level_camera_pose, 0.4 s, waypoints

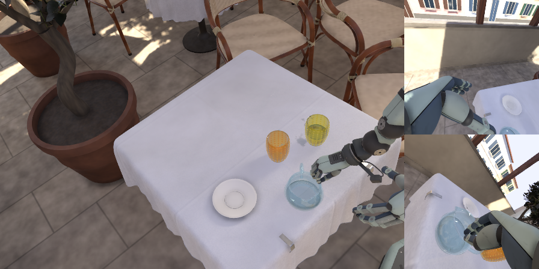R 215 961 572, -20 98 0, -98 -20 1, 0, tips 11 38 103, 17 47 105, 3 50 105, -11 48 102. L 225 622 336, -40 67 63, 66 -27 70, 81, tips 13 10 103, 18 -89 104, 3 -89 105, -11 -90 102. Camera 1060, -13 76 64, 99 16 0
R554740393480598500402480501000t500500500i500500500m500500500r500500500 L556655334460567563566473570081t500500500i500500500m500500500r500500500

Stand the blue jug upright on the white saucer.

R554747393489599501401489501018t501485502i501508501m500506501r500508500
